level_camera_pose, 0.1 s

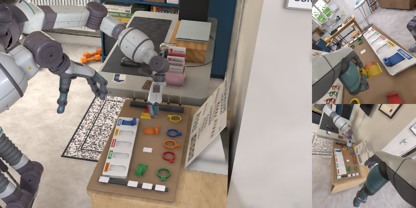R -216 706 1081, 0 100 0, 75 0 67, 119, tips 21 -14 152, 30 130 154, 6 130 155. L 31 1153 1651, 5 100 1, 8 -1 100, 9, tips 24 -37 133, 27 -76 135, 9 -56 79. Camera 1230, 2 55 84, 100 -3 0
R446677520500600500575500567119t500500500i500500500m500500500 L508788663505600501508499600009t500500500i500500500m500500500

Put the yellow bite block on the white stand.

L496788653509600503505496600000t501495498i501505497m500499499
